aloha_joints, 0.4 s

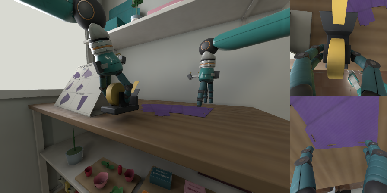R joints 118 78 -83 85 102 -87 84, 586 -322 51, 0 2 -100, 63 -77 -1, 126, tips 0 -75 146, 12 74 146, -12 74 147. L joints 140 62 -99 116 -90 57 -41, 527 42 78, 33 -23 -91, -60 -80 -1, 50, tips 0 30 145, 12 -37 147, -12 -37 147. Torso joints 333. Base. Camera 181 -10 117, 99 -10 -10, -10 -99 0
[2.449, 1.081, -1.733, 2.019, -1.577, 1.002, -0.714, 0.39, 0.000, 0.030, 0.145, 0.012, -0.037, 0.147, -0.012, -0.037, 0.147, 2.060, 1.364, -1.447, 1.485, 1.778, -1.515, 1.461, 1.00, 0.000, -0.075, 0.146, 0.012, 0.074, 0.146, -0.012, 0.074, 0.147, 0.333, 0.000, 0.000, 0.000]

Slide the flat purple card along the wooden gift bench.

[2.456, 1.087, -1.729, 2.027, -1.575, 1.007, -0.711, 0.27, 0.000, 0.000, 0.133, 0.012, -0.012, 0.141, -0.012, -0.012, 0.141, 2.083, 1.069, -1.479, 1.111, 1.759, -1.512, 1.522, 1.00, 0.000, -0.075, 0.145, 0.012, 0.074, 0.147, -0.012, 0.073, 0.147, 0.334, 0.000, 0.000, 0.000]
